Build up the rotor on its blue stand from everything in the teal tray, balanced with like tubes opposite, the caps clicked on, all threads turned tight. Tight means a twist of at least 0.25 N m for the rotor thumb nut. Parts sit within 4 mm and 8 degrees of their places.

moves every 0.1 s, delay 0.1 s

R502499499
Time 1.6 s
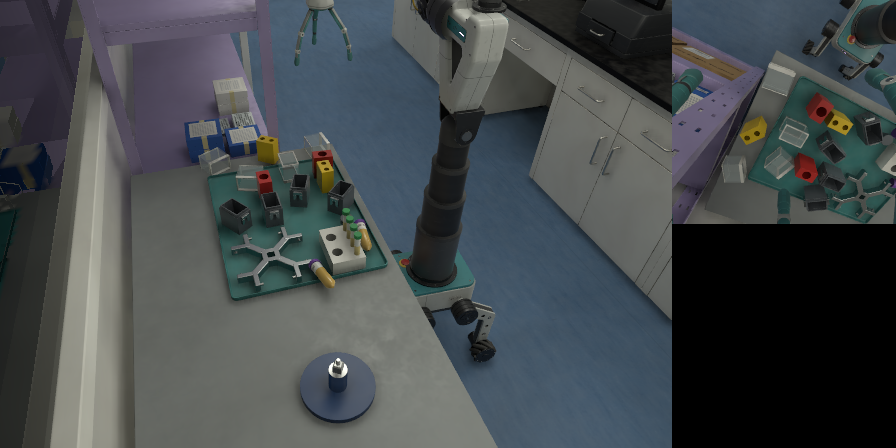C542 R485668641500600500524500403175t500404700i583548700m417548700e531586716

R501498499t500505500i496498500m504498500
R501496499
Rt500505500i496498500m504498500
Rt500504500i496498500m504498500
Rt500504500i496498500m504498500
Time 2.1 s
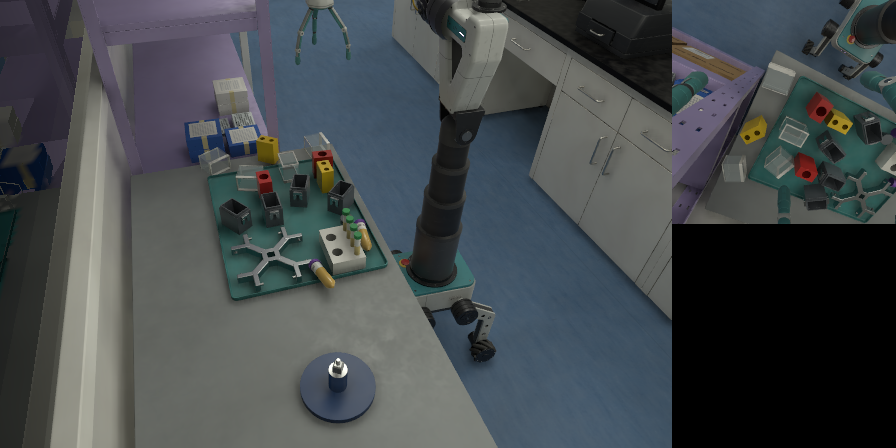C542 R485668641500600500524500403168t500410700i579545700m421545700e532586716

Rt500501500i498499500m502499500
Rt500512502i485491503m515491503
Rt500501500i500499500m500499500
Rt500510501i488493502m512493502
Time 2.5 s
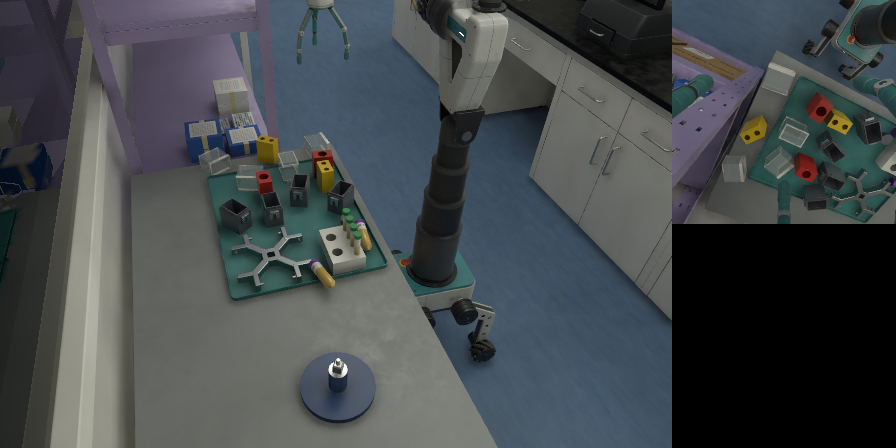C542 R485668641500600500524500403147t500418701i568540702m432540702e532586716

R502498499t500494499i507504498m493504498
R503498498t500496499
hold
R503498498i503502499m497502499
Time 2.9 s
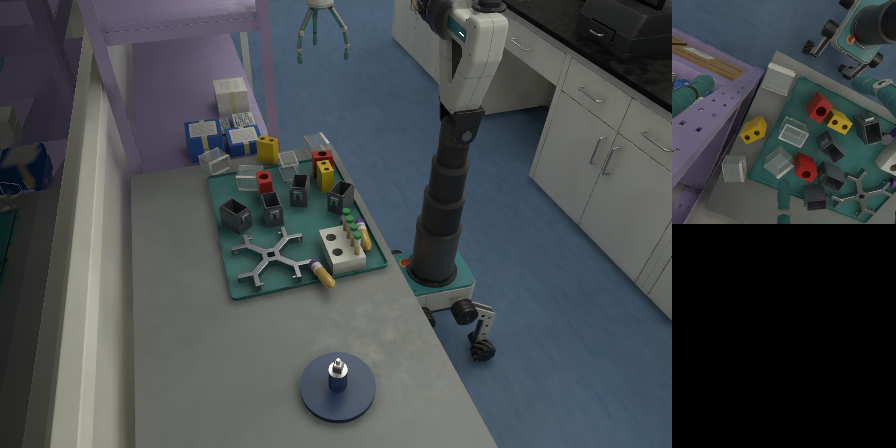C542 R485668641500600500524500403156t500414700i573542700m427542700e532586716

hold
hold
hold
B500503502
B500512507
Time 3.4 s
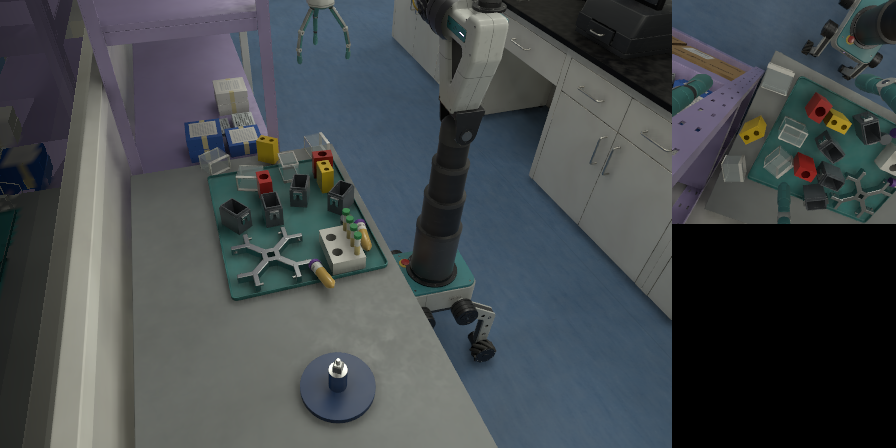C542 R486667641500600500525500403159t500414700i574543700m426543700e532586716

B499525513
B499538520
B499550527
B498558532
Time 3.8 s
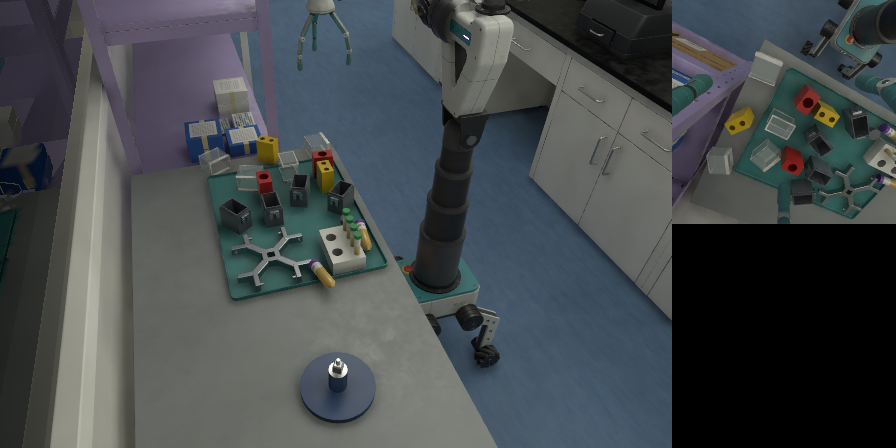C542 R486668626501600499529499404159t500414700i574543700m426543700e529584704

B497563535
B497565536
B498564536
B498560535
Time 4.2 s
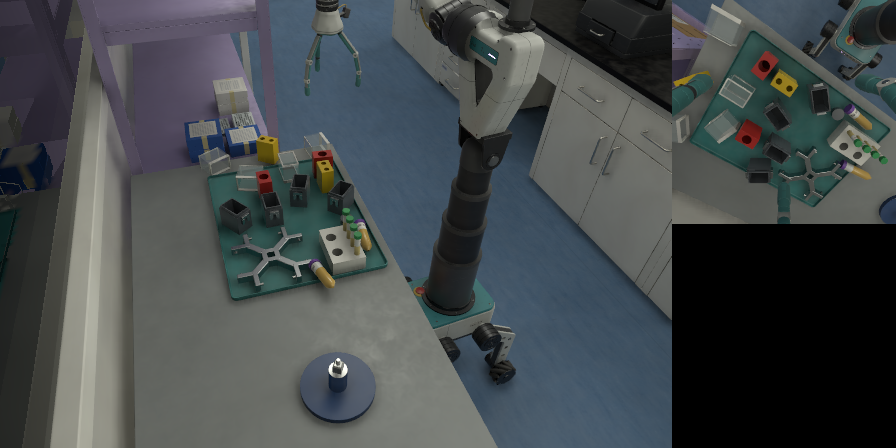C542 R493667587500600500539500408159t500414700i574543700m426543700e526584671

B498554531
B498546526
B499535520
B499523513
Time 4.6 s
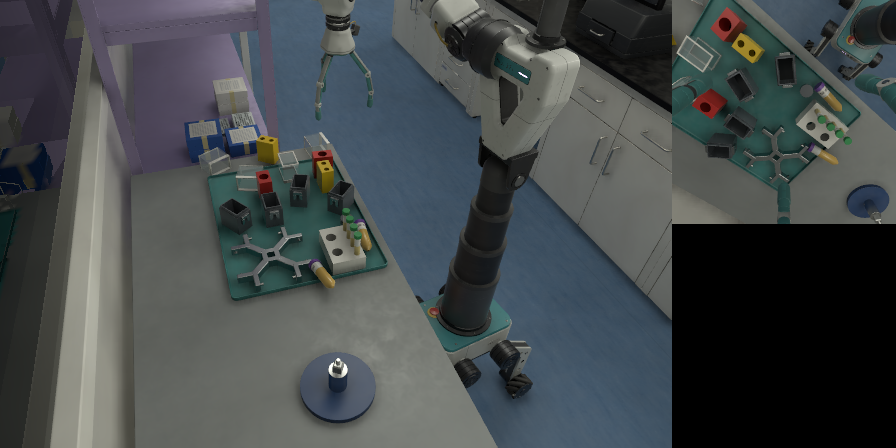C542 R500667558500600500546500411159t500414700i574543700m426543700e527586645

B500511506
B502508505
B504516509
B507531516
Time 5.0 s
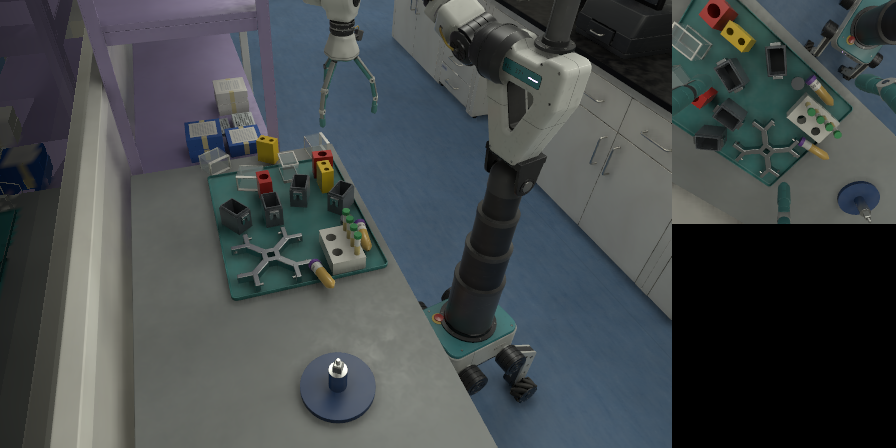C542 R501667552500600500548499412159t500414700i574543700m426543700e527587637

B509544522
B511555527
B512561531
B514564533
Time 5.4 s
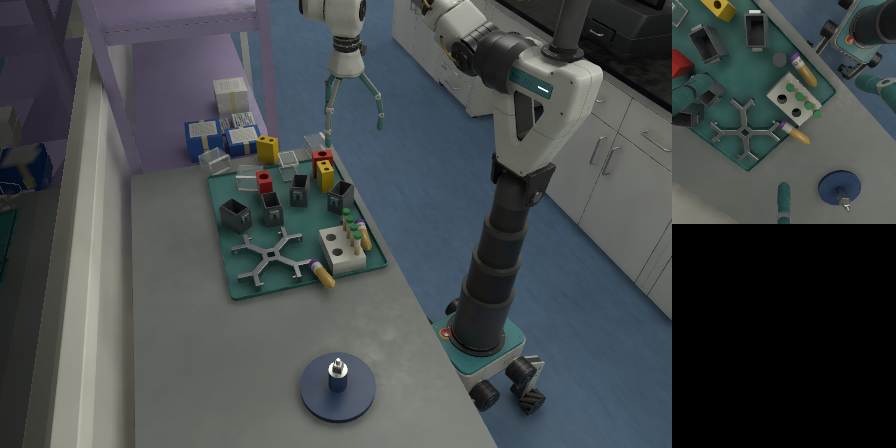C542 R506668525501600500554499416159t500414700i574543700m426543700e525584613

B514563534
B513560533
B511555531
B510548527
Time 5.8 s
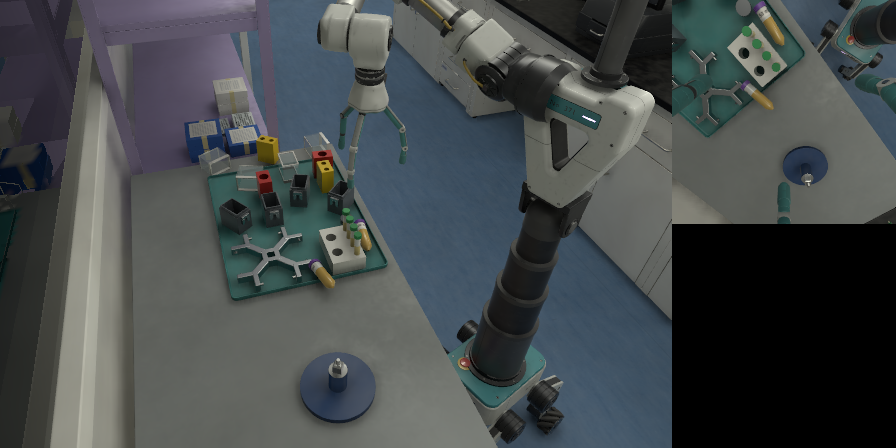C542 R517667487500600500562500422159t500414700i574543700m426543700e527585578

B509539522
B507528516
B503516509
hold
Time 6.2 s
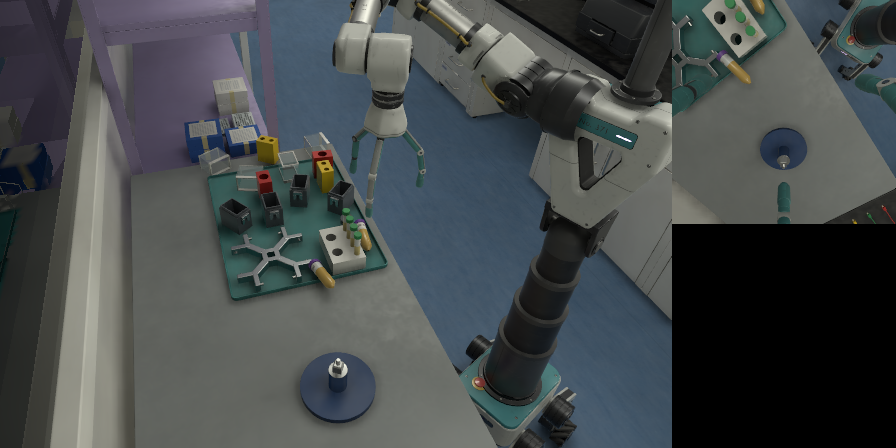C542 R523667466500600500567500425159t500414700i574543700m426543700e529587557

hold
hold
hold
hold
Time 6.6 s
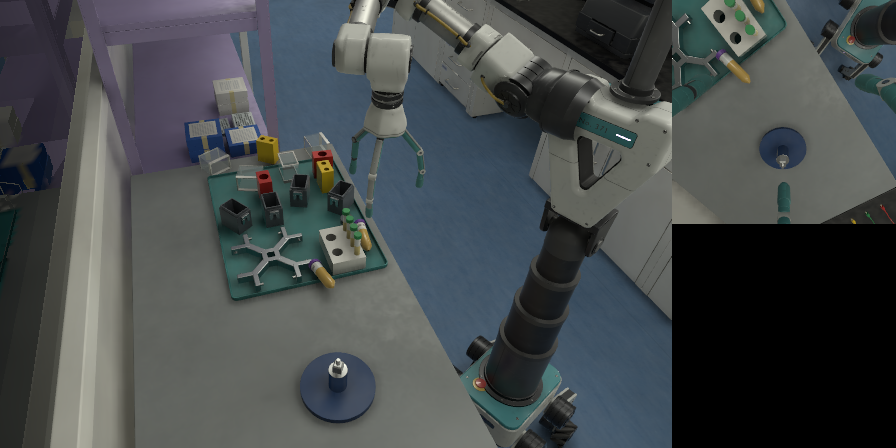C542 R523668468501600500567499426159t500414700i574543700m426543700e529587556

hold
hold
hold
hold
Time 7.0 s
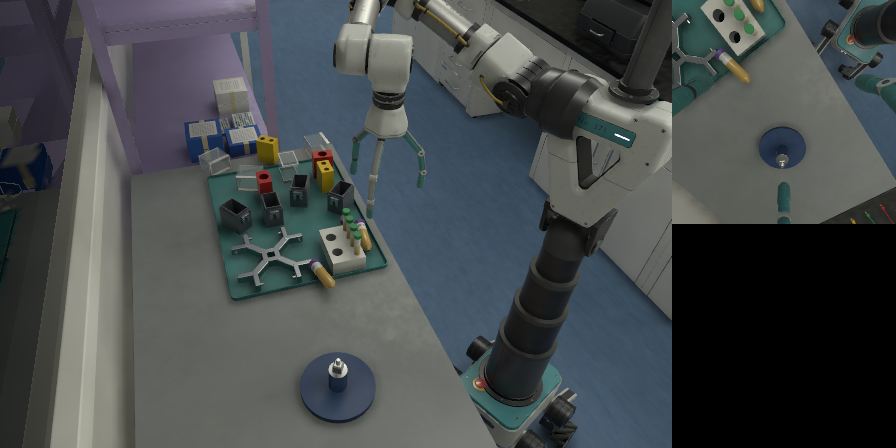C542 R523667467500600500567500426159t500414700i574543700m426543700e529586555

hold
hold
R502499499
R503499499499499499500
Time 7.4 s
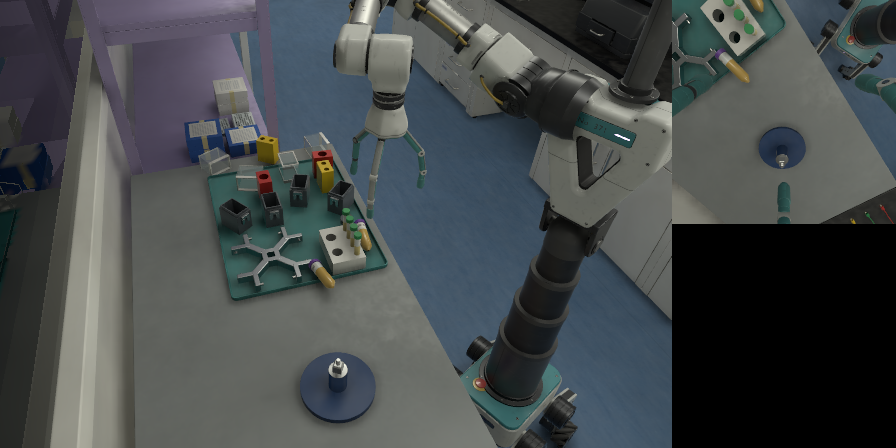C542 R523667467500600500567500426159t500414700i574543700m426543700e529586555

R504499498498499498500e501505506
R505500497496498497500e502507508
R506500496495498495500e503506510
R507500494493497494500e504508512
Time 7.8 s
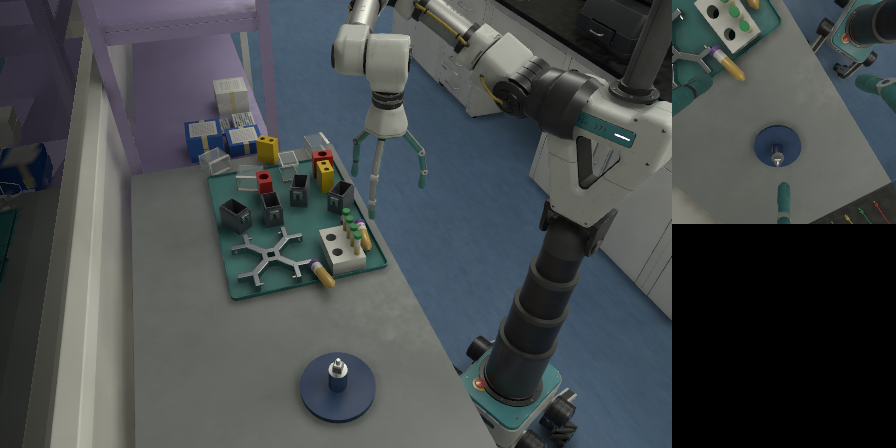C542 R524668466503600497568496427159t500414700i574543700m426543700e530586555

R507500493492496493500e504509513
R507499491490496492500e505510515
R507498489488496492500e505512516
R506497487486496491500e506513517
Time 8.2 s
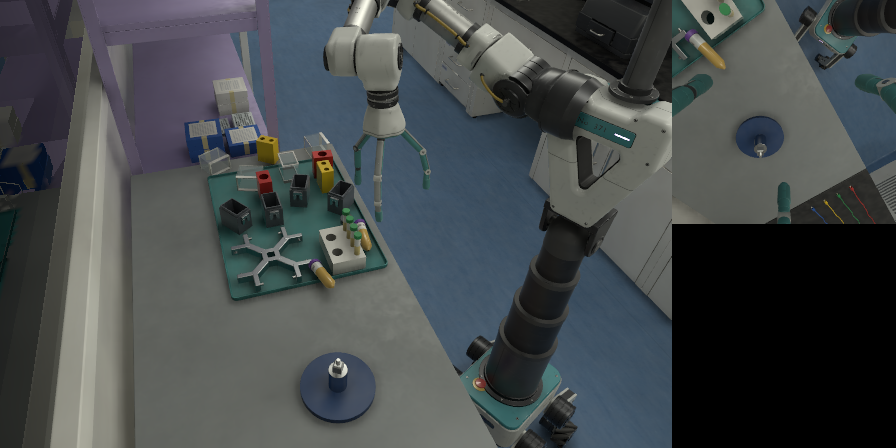C542 R527668463512598488570482431159t500414700i574543700m426543700e531588559

R505496485483496491500e506516518
R502494483481496491500e507516520
R499492481479497492500e507518520
R495490479477498494500e507520520
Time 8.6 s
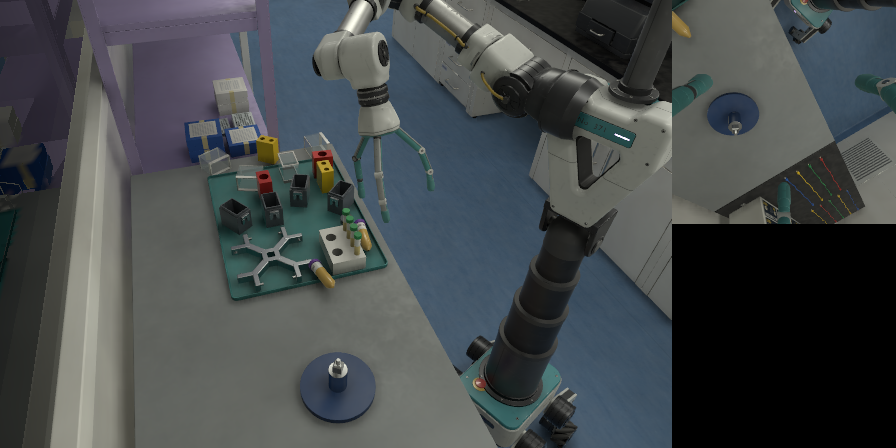C542 R529666456524592469570462440159t500414700i574543700m426543700e533591564

R491488478476499495500e507522520
R486486478474501496500e507524520
R479486478473503497500e507526520
R472486479472505499500e506528519
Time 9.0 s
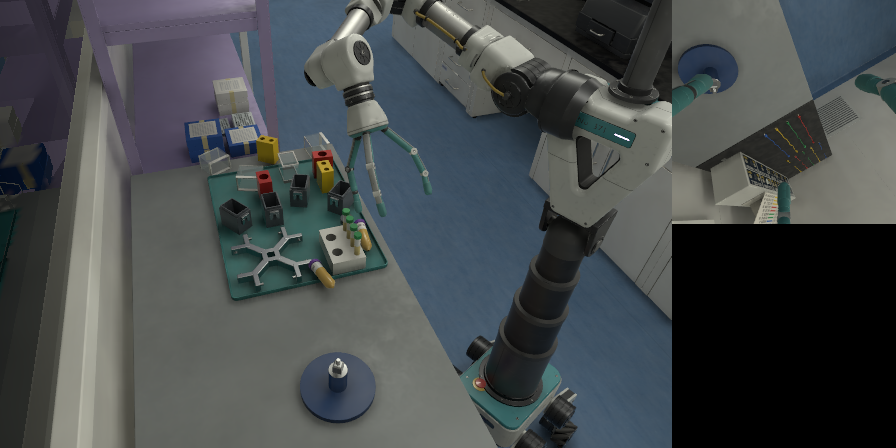C542 R525661447530578444567442455159t500414700i574543700m426543700e536596570

R465488481473507501500e505530518
R457490484474510503500e504530515
R451495488476513505500e504530513
R445501492478515506500e504530513
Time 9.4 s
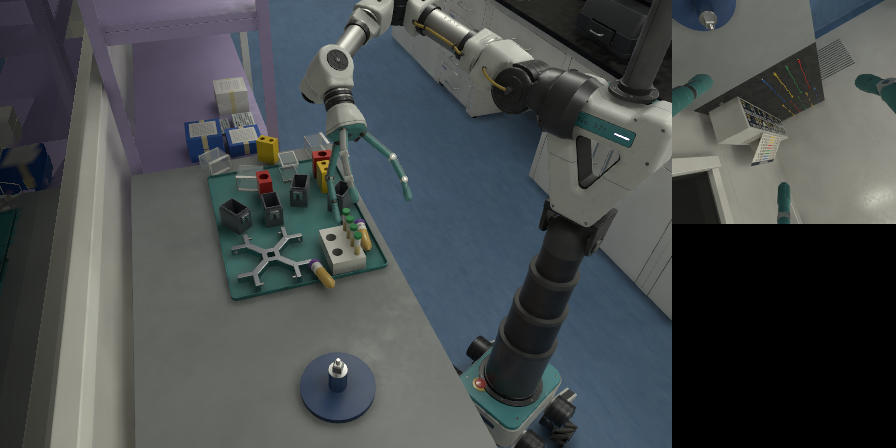C542 R512656439524556420565430470159t500414700i574543700m426543700e537605575

R441509496481517507500e502531510
R438519501485519508500
R437530505490521508500
R438541510495521508500
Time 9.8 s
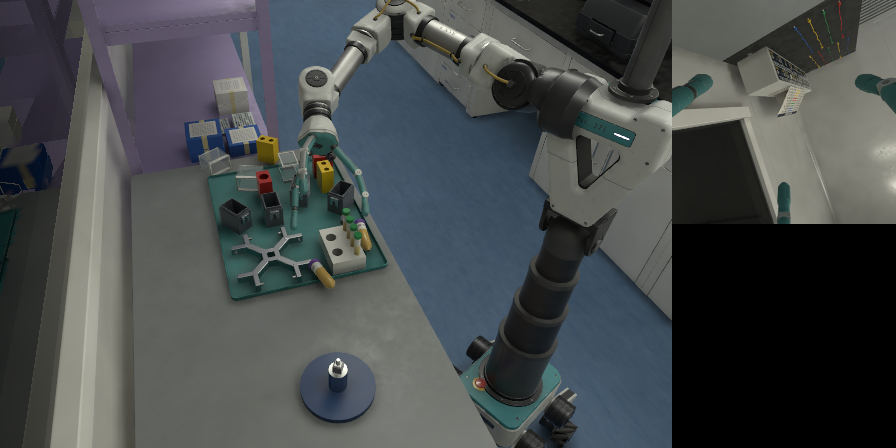C542 R489659438503538407565429473159t500414700i574543700m426543700e537615578

R441553514500522507500
R443564518505522507500
R444573521511524505500
R445572522516527501500
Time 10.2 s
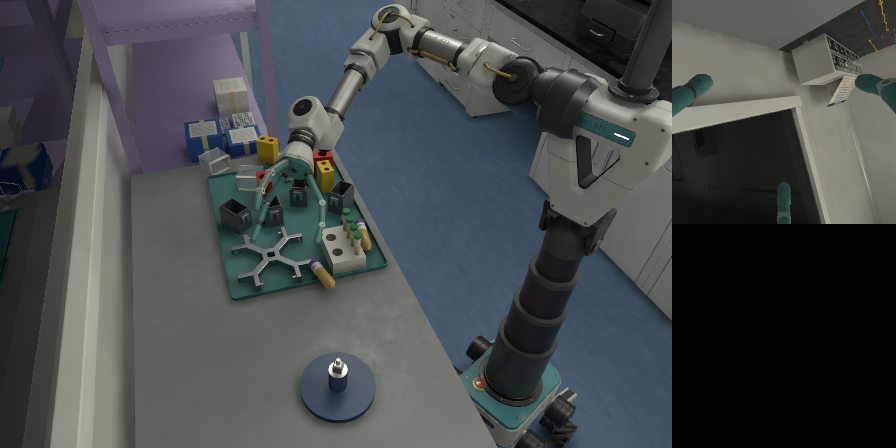C542 R466678443477536410562434457159t500414700i574543700m426543700e536624578

R449561523518529497500
R456544522517530493500
R465529522515529491500
R473518522514529489500e487511486
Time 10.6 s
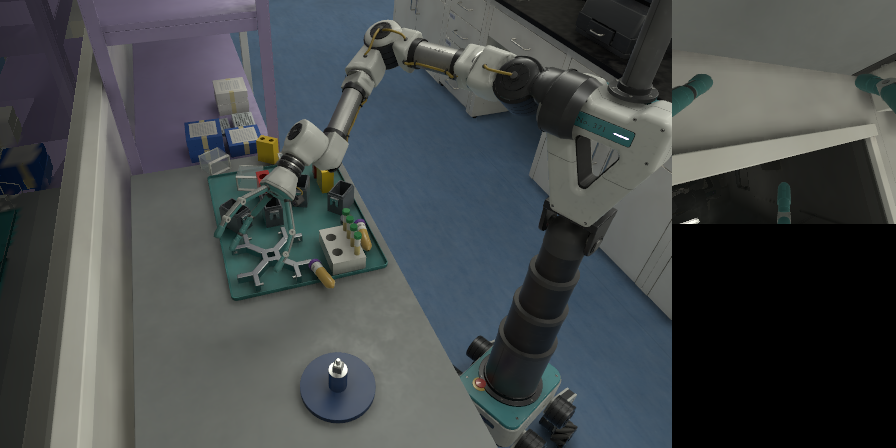C542 R447700452452554430541443429159t500414700i574543700m426543700e532633574

R480510523513529489500e487506486
R488505523513527488500
R496504524513526488500
R503503527515523487500
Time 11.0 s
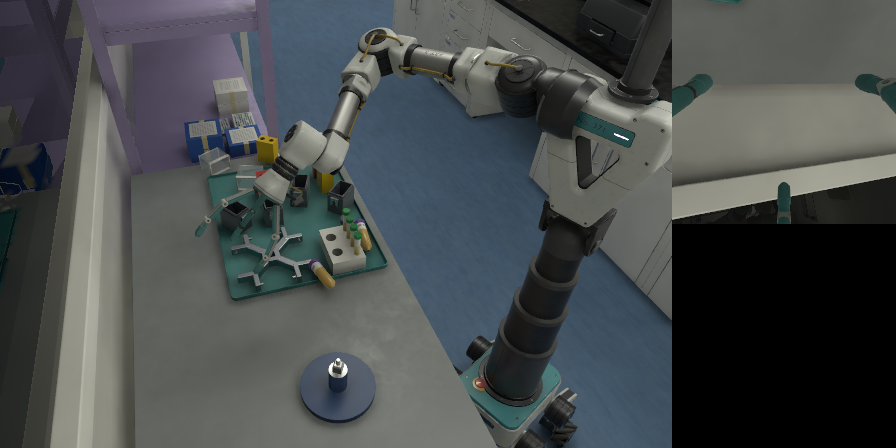C542 R439706461442570457507452413159t500414700i574543700m426543700e528636569

R508503529517520487500
R512503533519515486500
R516504538522509484500
R518505541524500481500
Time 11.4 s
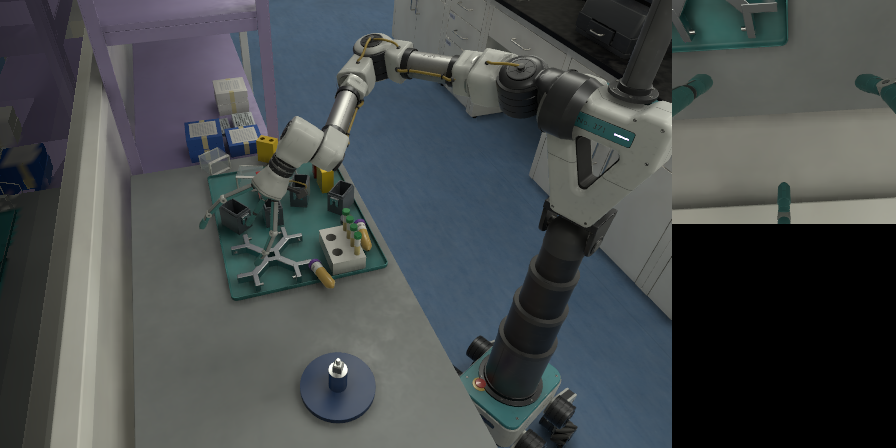C542 R441709474448584485481471406159t500414700i574543700m426543700e524637564

R518506538522492480500
R516506531517486480500
R513505525512484482500
R511504520508483484500
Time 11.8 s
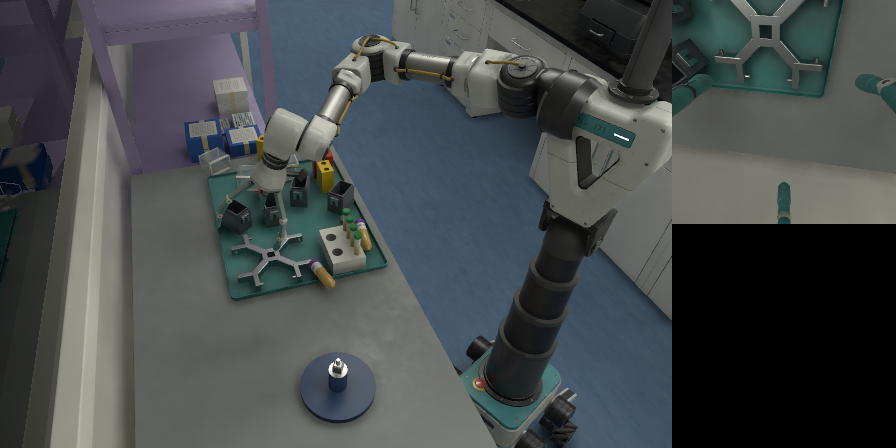C542 R448712488469595503487499401159t500414700i574543700m426543700e522637562

R510503516505484486500
R509502512503484487500
R508501510501485489500
R507500508500486490500
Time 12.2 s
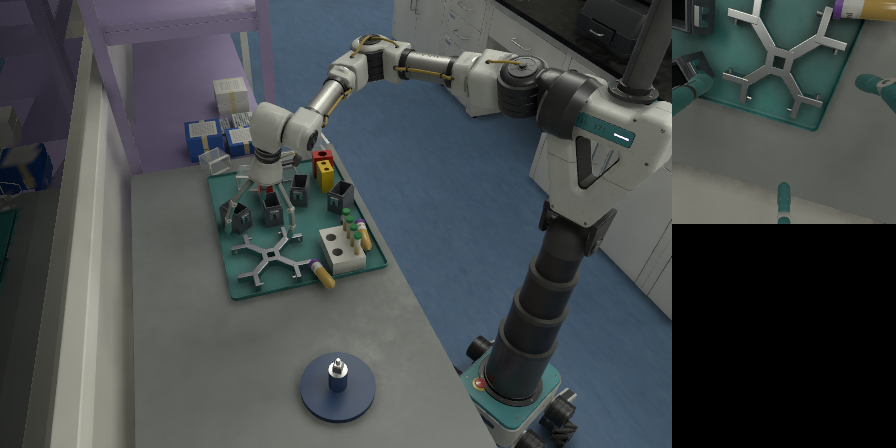C542 R452714493485599504507505400159t500414700i574543700m426543700e522636561

R507500507499488491500e499497499
R506499505499489493500e499496499
R506499504499491494500
R505498503499492495500
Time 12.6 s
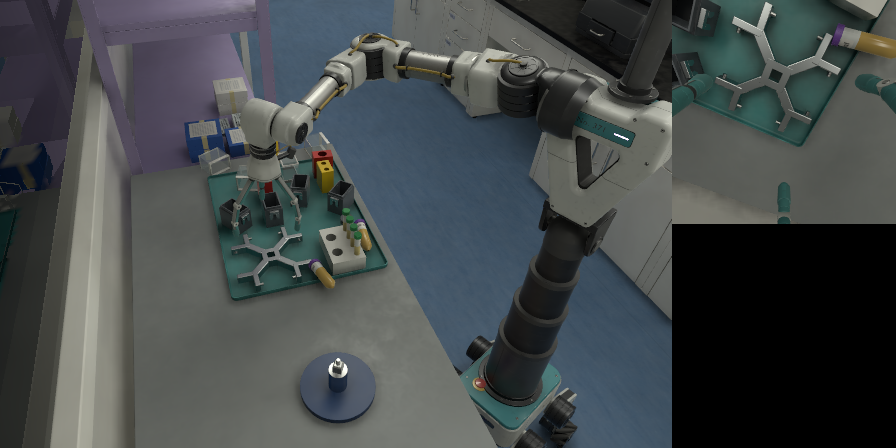C542 R455714495495600502522503403159t500414700i574543700m426543700e522635561

R505499503499494496500
R504498502499496497500
R503498501499497498500
hold
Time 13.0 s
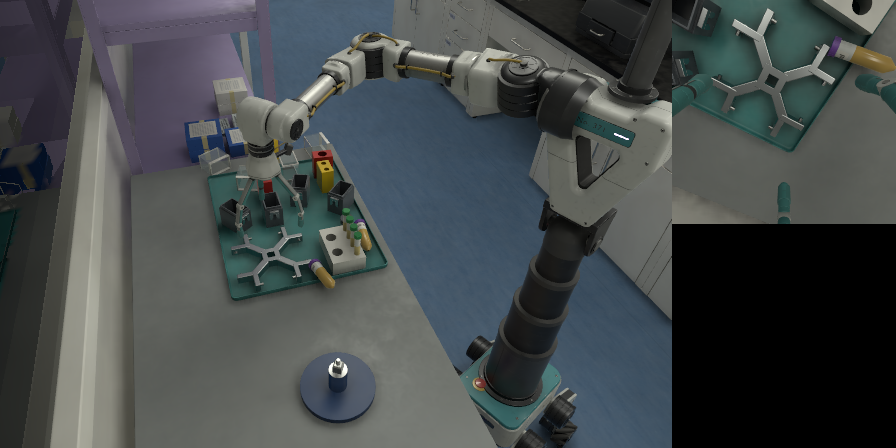C542 R456714496500600500529500404159t500414700i574543700m426543700e522634561

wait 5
R502498499
hold
hold
hold
R502512500
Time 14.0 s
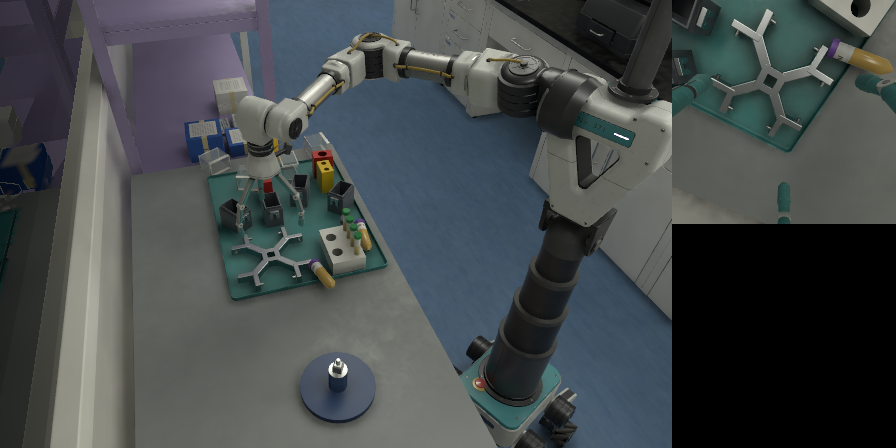C542 R456714496500600500530500405159t500414700i574543700m426543700e522634561

R502526501
R502543501
R502552501
R502557501
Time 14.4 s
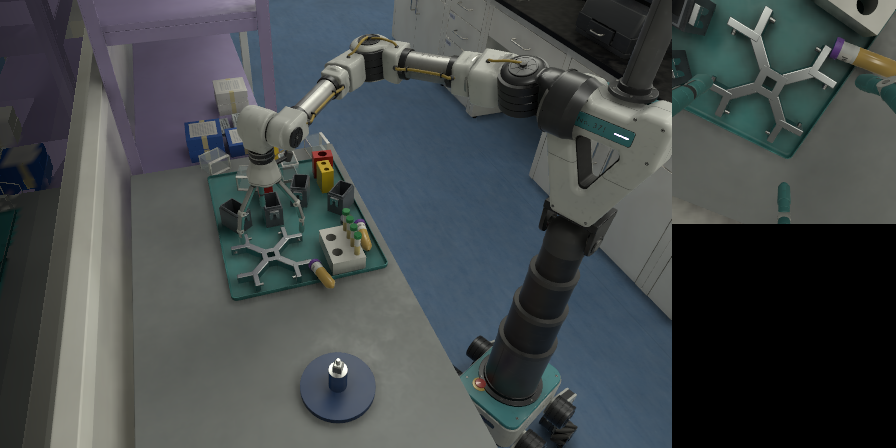C542 R456722496500600500531500405159t500414700i574543700m426543700e522636560

R502558502
R502558502500501501500
R503555501e495516488
R502546501
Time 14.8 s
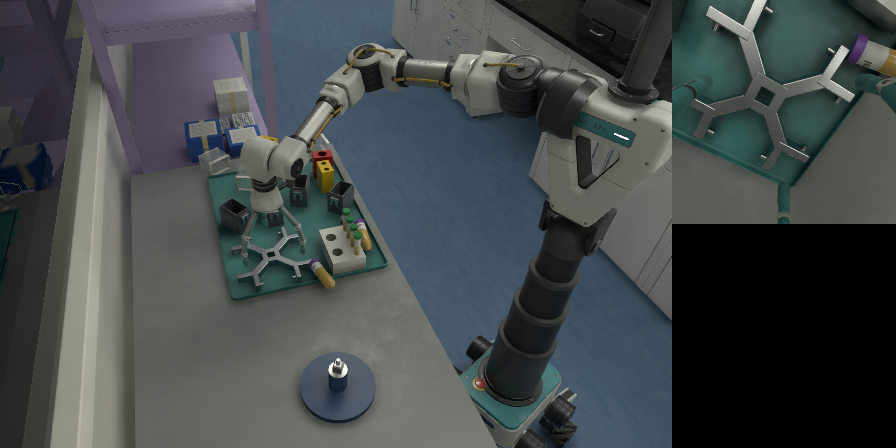C542 R456742497501600500530500405159t500414700i574543700m426543700e520642557

R502533501
R502518501
R502507500
hold
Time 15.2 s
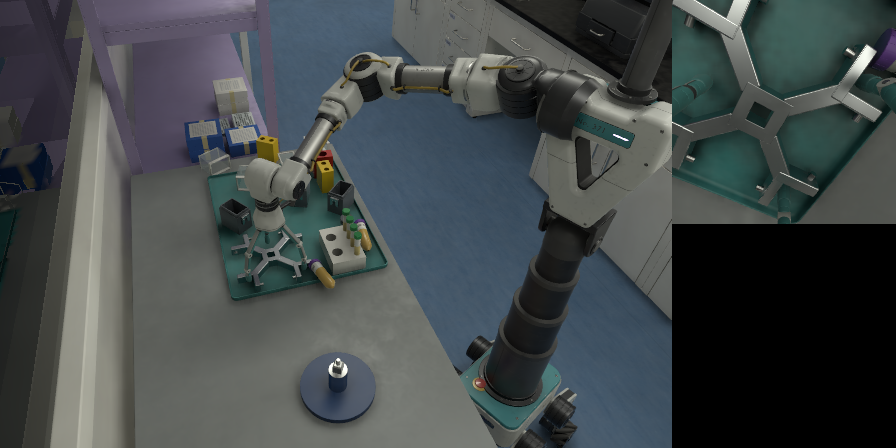C542 R456756497500600500530500405159t500414700i574543700m426543700e519646554

Rt500503500i498499500m502499500
Rt500505500i496498500m504498500
Rt500505500i496498500m504498500
Rt500505500i496498500m504498500
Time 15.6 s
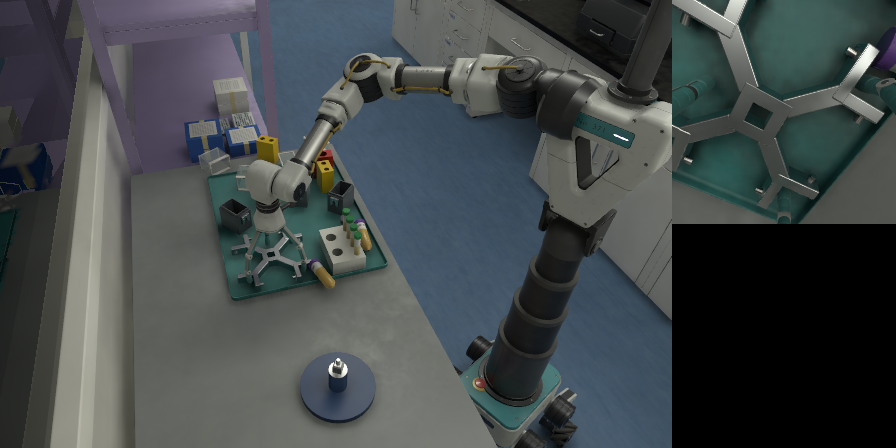C542 R456757497500600500530500405154t500417700i572542700m428542700e519646554

Rt500505500i496498500m504497500
Rt500505500i496497500m504497500
Rt500505500i501500500m500499500
Rt500505500
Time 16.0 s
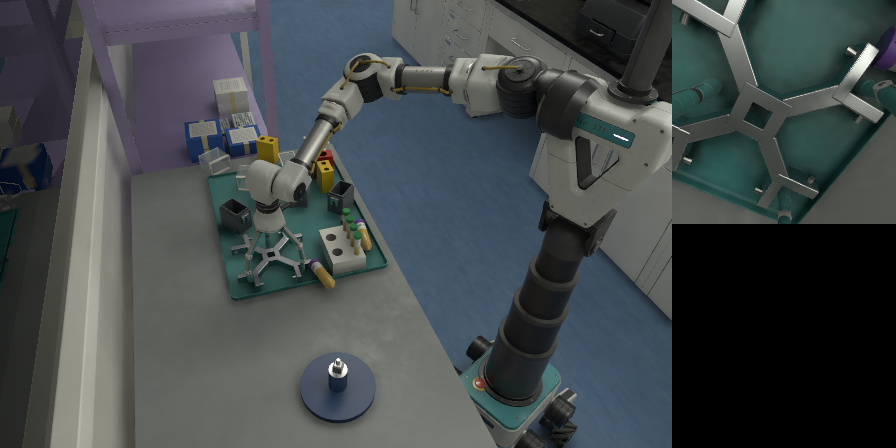C542 R456757497500600500530500405144t500423700i568540700m430541699e519646554

Rt500505500
Rt500505500
Rt500505500
Rt500505500
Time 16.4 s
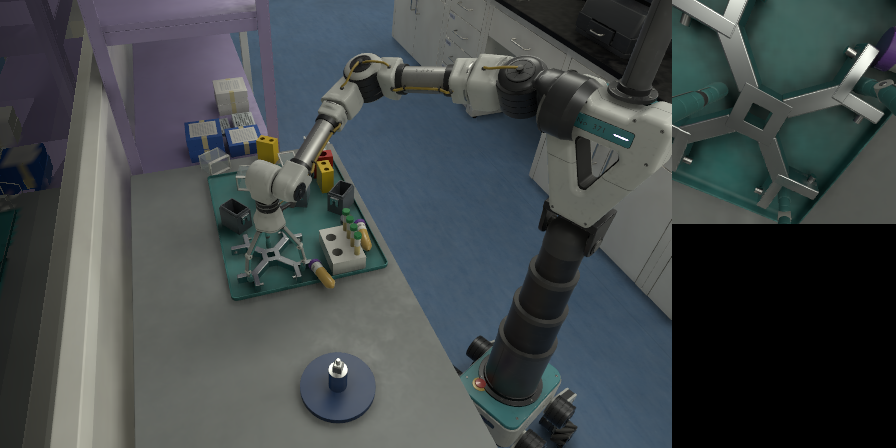C542 R456757497500600500530500405142t500431700i570541700m430541699e519646554

Rt500505500
Rt500505500
Rt500505500
Rt500505500
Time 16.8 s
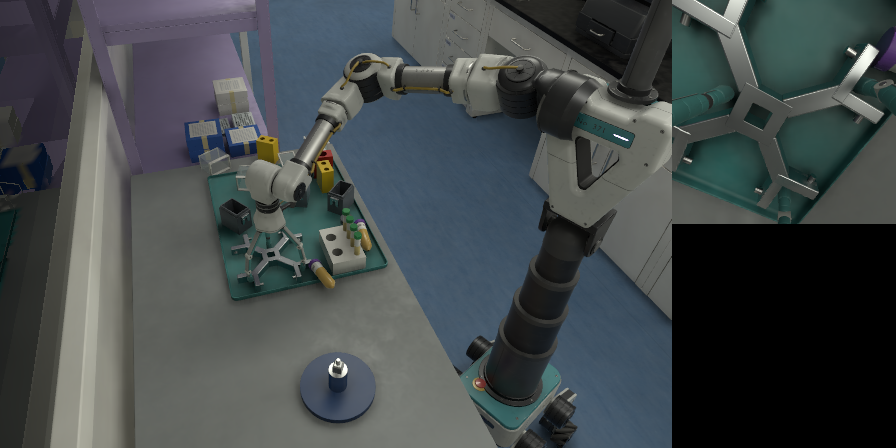C542 R456757497500600500530500405137t500437700i570541700m430541699e519646554

Rt500505500
Rt500505500
Rt500505500
Rt500501500m501498500
Rt500512500i484490503m517489503
Rt500524497i467480502m534480502
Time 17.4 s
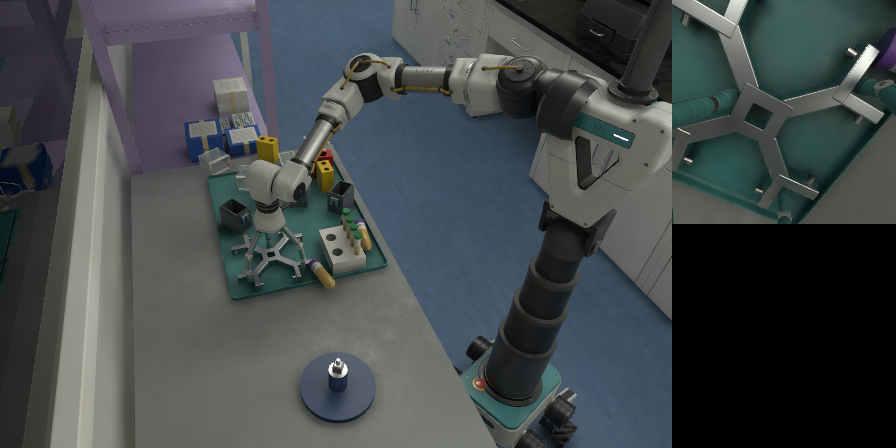C542 R456757497500600500530500405133t500443700i570541700m430542699e519646554

Rt500534495i457474500m546473500
R501496502
R501491504m544473500
R501477504i460474499m543472500
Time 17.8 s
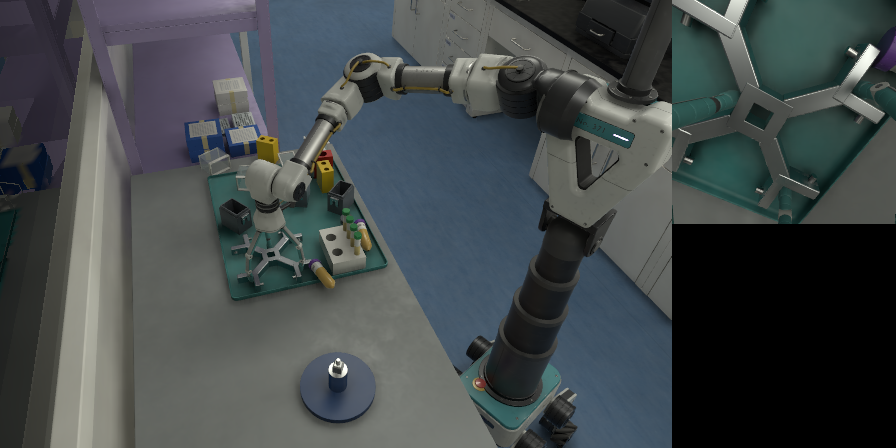C542 R456757497500600500530500404127t500446699i565540700m432541700e519646554

R501461502
R501444498
R503433495501499501500
R509437482501495501500
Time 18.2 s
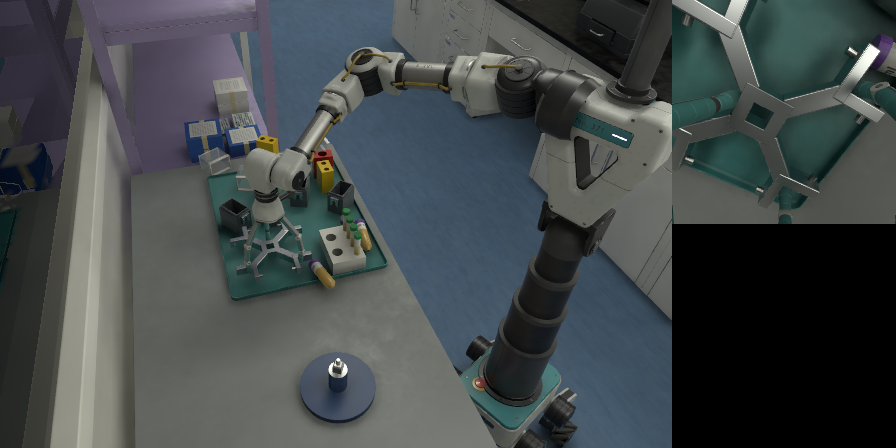C542 R456747498500600499530499404127t500446699i566540700m433541700e521642558

R515447468501490501500
R523465453501485500500
R526477444501482500500e487504477
R528485439500480500500e485506472
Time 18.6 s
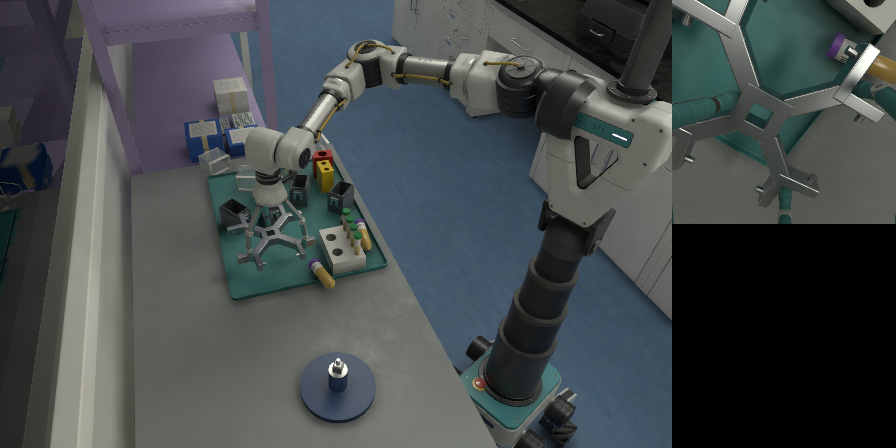C542 R460730489499600500539500408127t500446699i566540700m433541700e520639558

R529488439500480500500m543471500e484506468
R529490438500480500500e484508465
R529491438501481500500e485509463
R529493438501481500500e485509459
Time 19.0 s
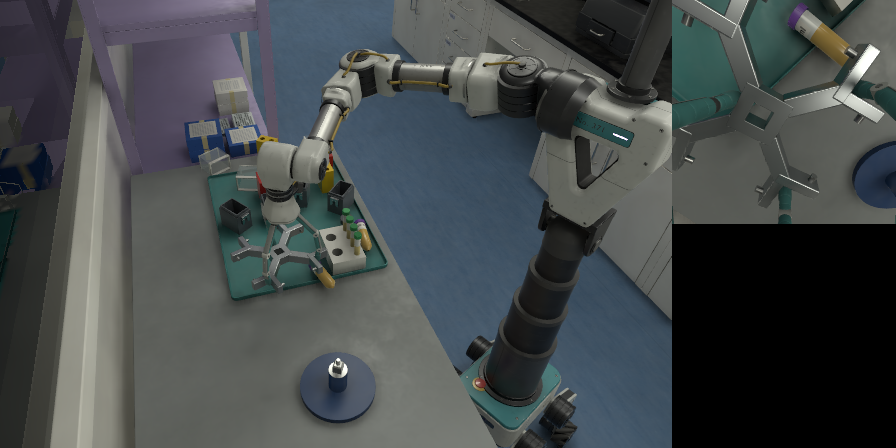C542 R469726468500600500560500420127t500446699i565540700m433540700e515641548

R529494439501481501500e487509459
R530495439500481501500e488509456
R529495438500480501500i461473500m542471500e490509454
R529495438500480501500e491508451
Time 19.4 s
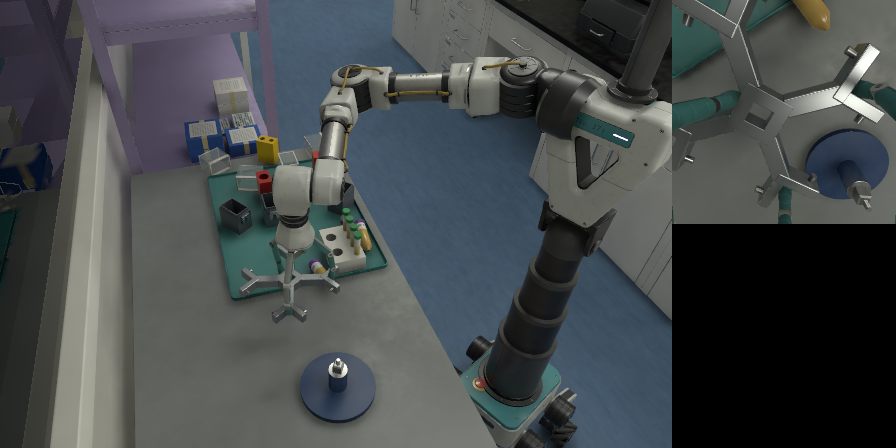C542 R479726447500600500576500436127t500446699i565540700m433540700e510645533

R529496438500481501500e493507449
R529496439500481501500e495506448
R528496441500482501500e498505449
R524495450500484501500e500504456
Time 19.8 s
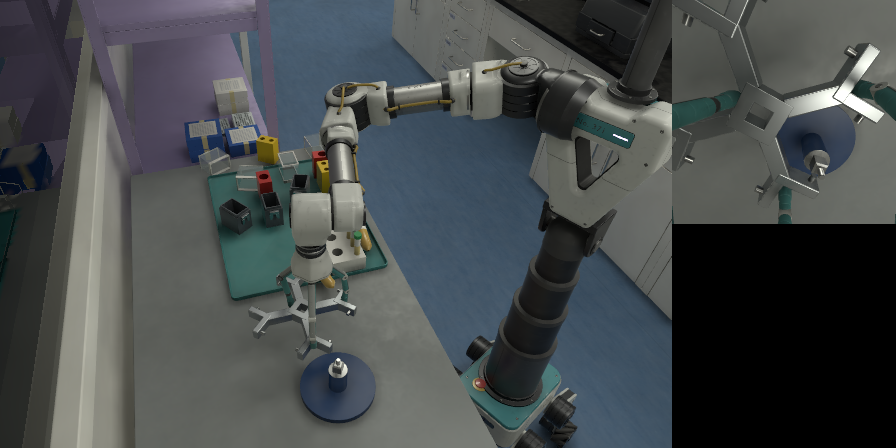C542 R489726425500600500589500455127t500446699i566539700m433540700e508647515

R519496462500488501500e501503466
R512496479500493501500m541470500e501501481
Re500499491
hold
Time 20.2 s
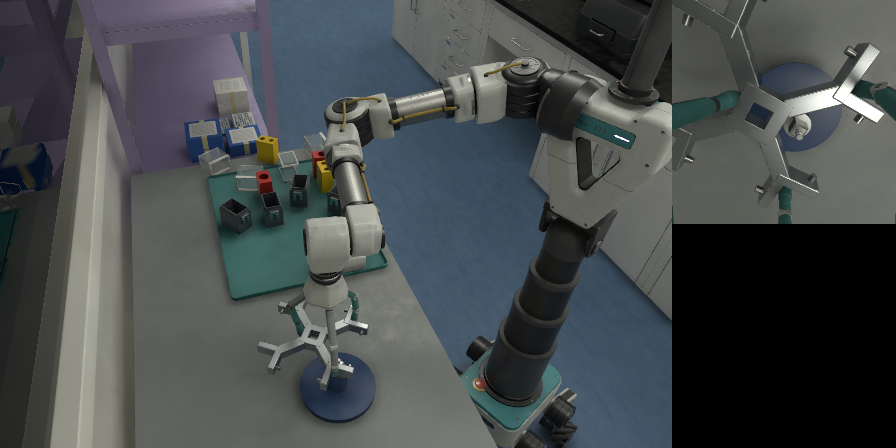C542 R495726410500600500595500470127t500446699i566539700m433540700e508649501

hold
hold
R512497494499500500500
R522500487
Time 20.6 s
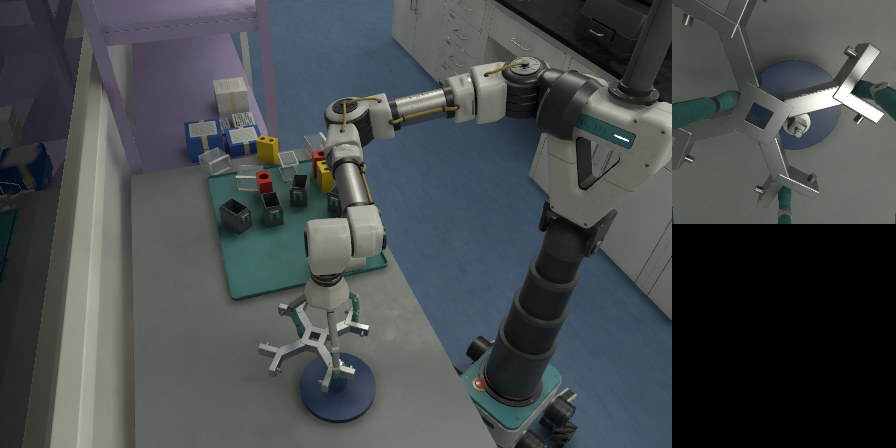C542 R496726410500600500596500471127t500446699i565539700m432540700e508648501

R534503480499499499500
R537507478500499499500
R528511484500499499500
R516514491
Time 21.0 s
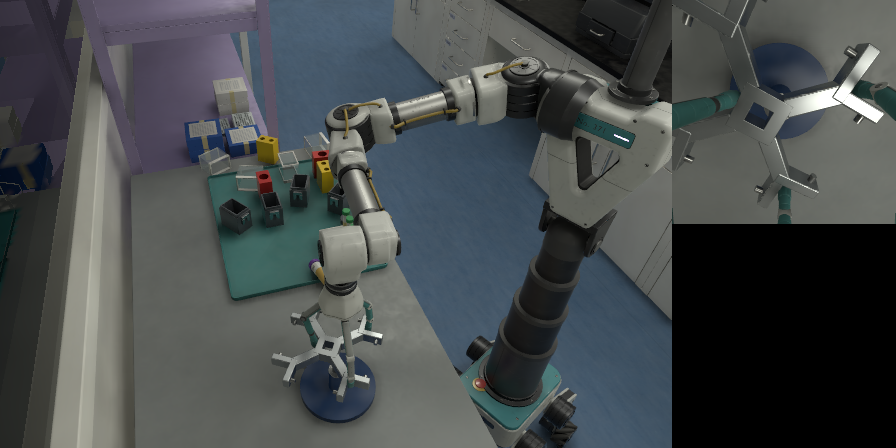C542 R504728405502600499596498471127t500445699i565539700m432540700e509651497

R506510498i462473500m541470500
hold
hold
hold
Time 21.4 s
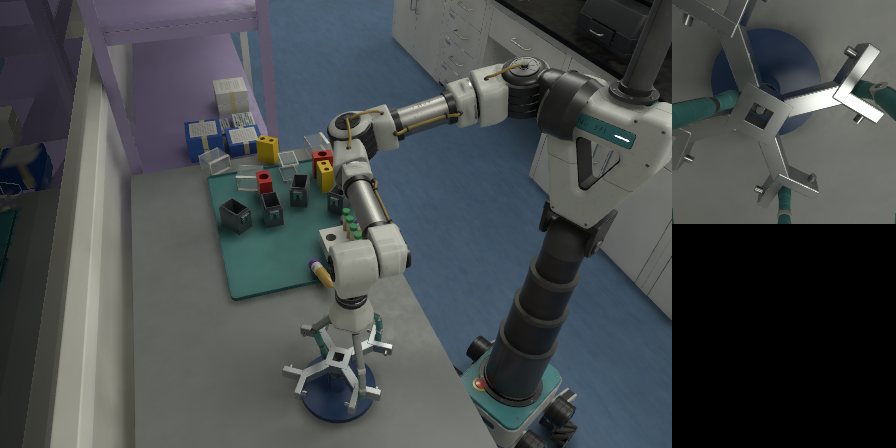C542 R508733402503600499596497472127t500445699i565539700m432540700e510653495

R501496500
R501498500
R501501500
R502503500i463472499m540469500
R502503500
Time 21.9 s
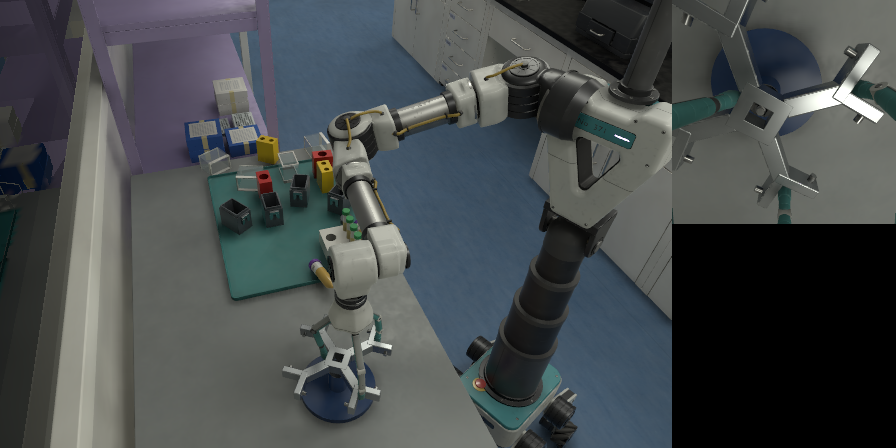C542 R508733402503600499596497472127t500445699i565539700m432540700e510654495

R502504500
R501506500
R501507500
R501503499
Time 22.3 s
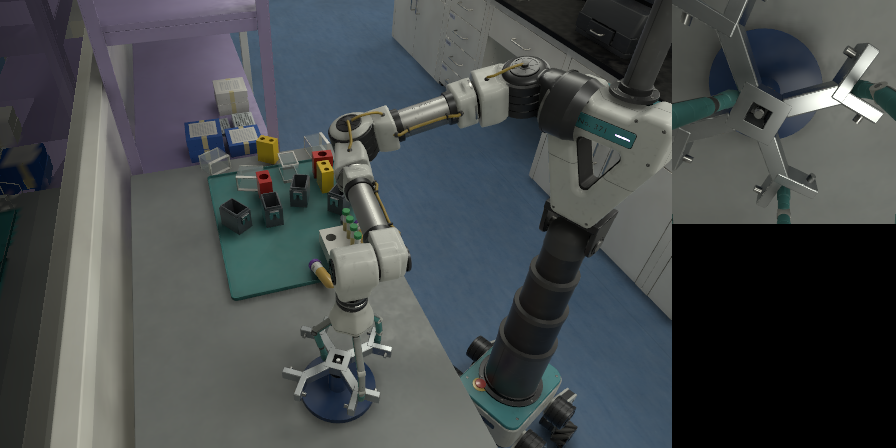C542 R508736403502600500596497472127t500445699i565539700m432539700e510655495

R502502500
R501504500
R501503500
Ri464473499m540471499
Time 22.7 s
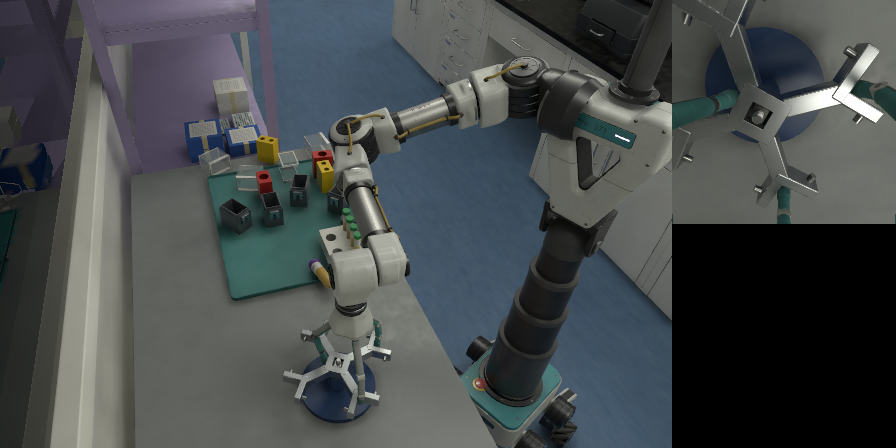C542 R508738403503600499596497472127t500445699i565539700m432539700e511656495

hold
hold
R501500499500500500500t500518499i480485502m522484502
Rt500502500i498499500m502498500
Rt500499500i501500500m499500500
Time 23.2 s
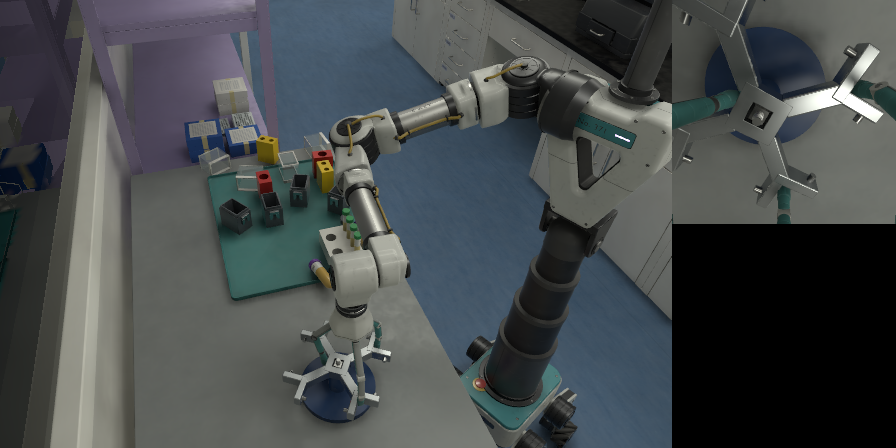C542 R508739403502600499596498472127t500445699i566539700m432539700e511656495

Rt500499500i501501500m498500500
Rt500498500i501500500m498500500
Rt500498500i501500500m498501500
Rt500488500i507503500m493504500
Rt500479500i514507500m488507500
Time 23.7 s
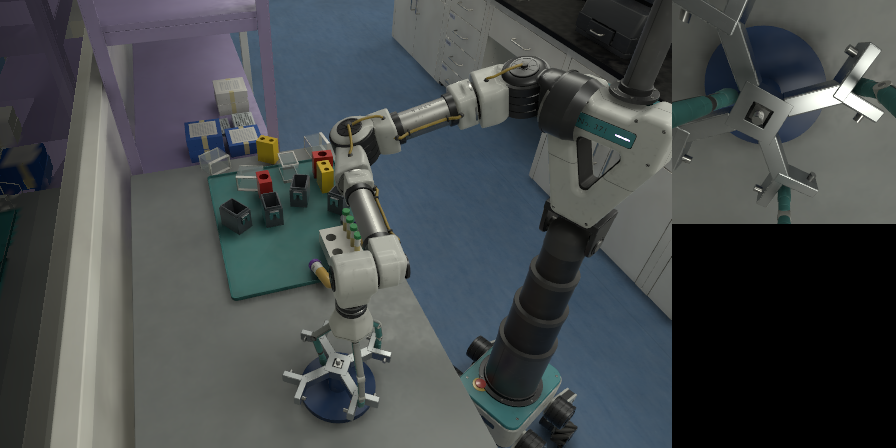C542 R508739402502600499596498472134t500441699i569541700m430541699e511657494

R502499501t500478500i514507499
Ri506503499m496502500
Ri498499500m501499500
Ri496497500m503498500
